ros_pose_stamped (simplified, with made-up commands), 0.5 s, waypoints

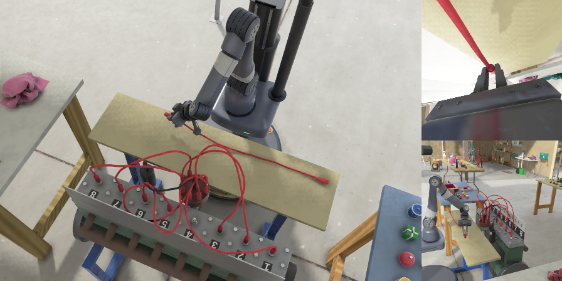R 318 -217 72, -14 -63 -76, 98 -22 0, 16. Base. Camera 1100 217 1419, -47 -15 -87, -37 93 4
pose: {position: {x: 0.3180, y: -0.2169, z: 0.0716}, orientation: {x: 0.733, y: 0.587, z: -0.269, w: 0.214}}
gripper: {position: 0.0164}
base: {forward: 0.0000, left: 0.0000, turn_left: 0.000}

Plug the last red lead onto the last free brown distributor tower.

pose: {position: {x: 0.3691, y: -0.1556, z: 0.1442}, orientation: {x: 0.889, y: 0.431, z: -0.139, w: 0.066}}
gripper: {position: 0.0000}
base: {forward: -0.0001, left: 0.0001, turn_left: 0.000}
